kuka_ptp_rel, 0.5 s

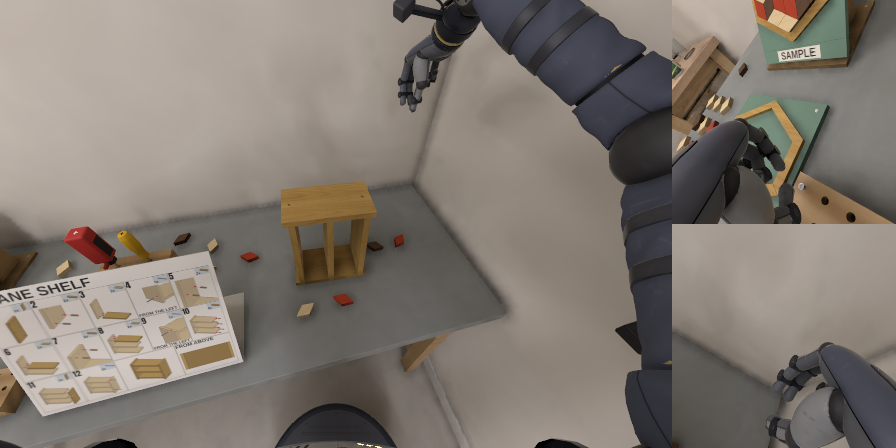R joints 104 28 -78 63 77 -79 26, 700 -167 462, 0 0 -100, 98 18 0, 21, tips 16 29 124, 24 65 125, 6 65 125, -10 40 66, -22 39 59. L joints 144 112 -146 45 70 -38 17, 221 885 78, 0 0 -100, -39 -92 0, 6, tips 17 -32 107, 18 -62 108, 6 -44 74, -10 -41 66, -21 -39 60. Torso joints 780. Base. Head 0 47. Camera 130 1 671, 68 0 -73, 0 -100 0

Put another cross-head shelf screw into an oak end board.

R: GRIP(20.3)
L: PTP_REL {A1 8.44, A2 2.78, A3 -0.03, A4 -3.61, A5 -4.99, A6 -1.34, A7 -4.11}
L: GRIP(5.9)
